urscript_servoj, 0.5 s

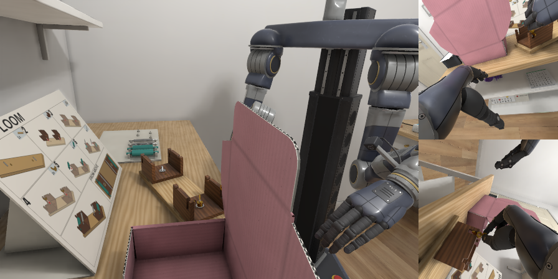R joints 2 17 -44 107 -11 -55 -50, 524 30 101, 86 -22 -46, 24 97 -1, 0, tips 15 40 124, 16 54 125, 6 44 70, -10 40 62, -21 40 56. L joints 35 7 -1 113 45 -88 -31, 442 258 48, 18 -31 -93, -95 20 -25, 96, tips 15 12 123, 21 -106 124, 4 -106 125, -13 -107 122, -28 -104 102. Torso joints 521. Base. Camera 926 368 391, -66 -67 -34, -72 69 3
servoj([0.0336, 0.3035, -0.7692, 1.8623, -0.1912, -0.9548, -0.8764]) # right
rq_move(255) # right
set_thumb([0.015, 0.040, 0.124]) # right
set_index([0.016, 0.054, 0.125]) # right
set_middle([0.006, 0.044, 0.070]) # right
set_ring([-0.010, 0.040, 0.062]) # right
set_little([-0.021, 0.040, 0.056]) # right
servoj([0.6083, 0.1216, -0.0140, 1.9777, 0.7873, -1.5373, -0.5358]) # left
rq_move(0) # left
set_thumb([0.015, 0.012, 0.123]) # left
set_index([0.021, -0.106, 0.124]) # left
set_middle([0.004, -0.106, 0.125]) # left
set_ring([-0.013, -0.107, 0.122]) # left
set_little([-0.028, -0.104, 0.102]) # left
set_torso([0.521])
set_base([0.000, 0.000, 0.0000])

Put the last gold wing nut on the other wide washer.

servoj([-0.0192, 0.4507, -0.6721, 1.9166, -0.0896, -1.2209, -0.7182]) # right
set_thumb([0.016, 0.049, 0.121]) # right
set_index([0.017, 0.045, 0.122]) # right
set_middle([0.006, 0.044, 0.065]) # right
set_ring([-0.010, 0.041, 0.058]) # right
set_little([-0.021, 0.040, 0.053]) # right
set_base([0.000, 0.000, 0.0002])
